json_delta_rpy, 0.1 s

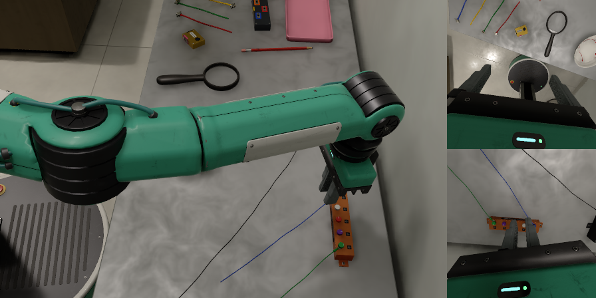R 792 -321 86, -8 0 -100, -9 100 0, 15. L 539 188 300, 0 0 -100, 0 -100 0, 110. Camera 566 -738 757, 7 62 -79, 99 -10 0

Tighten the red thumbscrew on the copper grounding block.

{"right": {"position": {"x": 5.5, "y": -4.1, "z": -2.2}, "rotation": {"roll": 0.1, "pitch": -0.7, "yaw": -0.9}}, "left": {"position": {"x": 0.0, "y": 0.1, "z": 0.0}}}
